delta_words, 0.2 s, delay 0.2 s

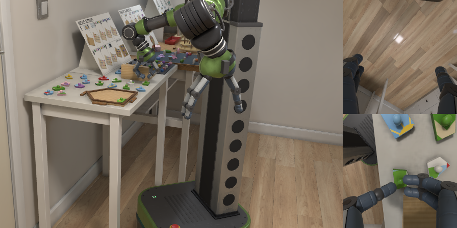R -89 557 1964, 4 100 -1, -99 4 15, 10, tips 0 -14 129, 12 13 131, -12 14 131. L 125 348 982, 0 100 0, 92 0 38, 126, tips 0 75 145, 12 -74 147, -12 -74 147. Base. Camera 589, 2 35 94, 100 -6 0

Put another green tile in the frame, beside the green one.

R right 3 down 7 away 4 tipaway 1t500500500i500500500m500500500 L right 0 tipaway 0 B500500500
